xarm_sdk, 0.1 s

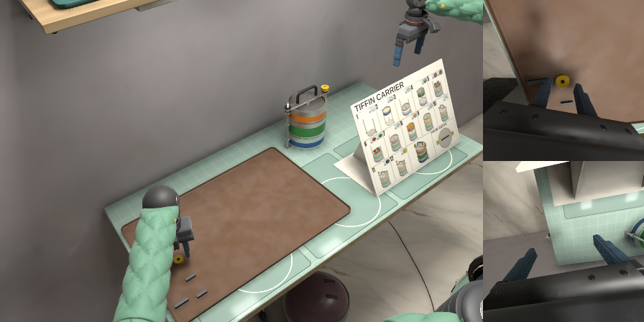R 732 -518 241, 0 0 -100, 1 100 0, 110. L 714 484 42, 0 0 -100, -43 -90 0, 42. Base. Camera 65 690 946, 61 -42 -67, -62 -78 -8
right.set_servo_cartesian([732.0, -518.4, 241.3, -180.0, -0.2, 179.6])
right.set_gripper_position(850)
left.set_servo_cartesian([714.2, 483.8, 41.6, 179.9, 0.1, -25.6])
left.set_gripper_position(325)
base.move(0.0, 0.0, 0.0)

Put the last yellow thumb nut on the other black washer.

right.set_servo_cartesian([732.5, -518.4, 240.7, -180.1, -0.2, 179.6])
left.set_servo_cartesian([717.1, 485.0, 26.2, 179.9, 0.0, -26.0])
